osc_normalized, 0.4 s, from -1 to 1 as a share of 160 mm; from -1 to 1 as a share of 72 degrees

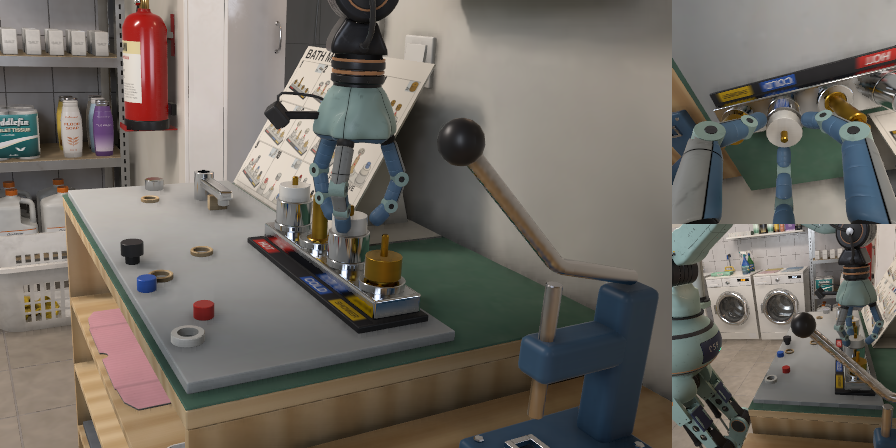R 601 -180 104, 1 0 -100, 66 75 0, 46, tips 0 -31 146, 27 15 146, -27 15 147. Base. Camera 239 -889 325, 42 86 -28, 91 -42 5

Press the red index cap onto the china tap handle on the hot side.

[-0.060, -0.010, 0.209, 0.000, 0.000, 0.000, 0.47, 0.000, 0.025, 0.000, -0.022, -0.014, 0.001, 0.026, -0.012, 0.000, 0.000, 0.000, 0.000]
